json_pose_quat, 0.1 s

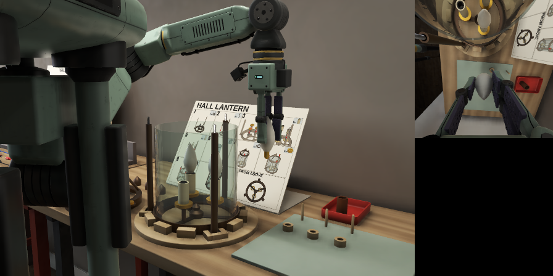R 432 -376 235, 0 -1 -100, 89 -45 1, 33. Base. Camera -378 -348 367, 98 12 -18, 12 -99 0
{"arm": {"position": [0.432, -0.376, 0.235], "rotation": [0.006, 0.853, 0.522, -0.001], "gripper": 0.033}, "base": [0.000, 0.000, 0.000]}

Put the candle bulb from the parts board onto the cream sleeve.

{"arm": {"position": [0.436, -0.340, 0.285], "rotation": [0.003, 0.857, 0.515, 0.001], "gripper": 0.028}}
